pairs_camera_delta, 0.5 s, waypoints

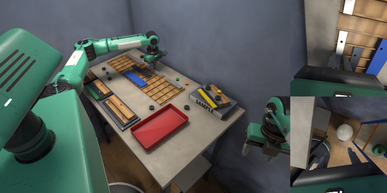R 356 186 534, 9 73 68, 92 20 -34, 61. L 57 -177 1100, 9 73 68, -78 47 -40, 21. Base. Camera 652, -9 -72 -68

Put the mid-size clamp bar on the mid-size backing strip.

R: position x=+0 y=+0 z=+0 rotation rx=+0.3 ry=-0.7 rz=-0.2 | L: position x=-7 y=-25 z=-25 rotation rx=+0.5 ry=+0.3 rz=+0.1 grip=-9 | base forward=+0 left=+0 turn_left=+0.0
